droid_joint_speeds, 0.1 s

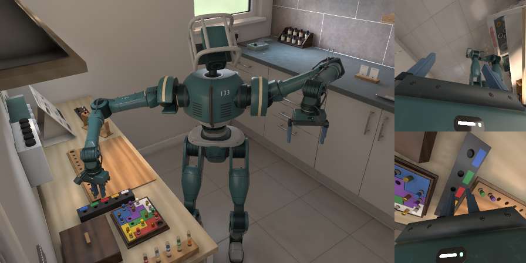R joints 59 77 -72 92 -98 78 25, 418 -473 85, 0 -1 -100, -18 -98 1, 25. L joints -1 116 17 113 120 -93 28, 345 380 355, 0 0 -100, 0 -100 0, 110. Torso joints 382. Base. Camera 1408 141 1013, -85 -14 -51, -14 99 -4

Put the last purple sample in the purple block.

[-0.22, 0.57, -0.04, 0.04, 0.27, -0.31, -0.50, 0.77, -0.01, 0.00, 0.00, 0.00, 0.00, 0.00, 0.00, 0.00, 0.000, 0.000, 0.000, 0.00]
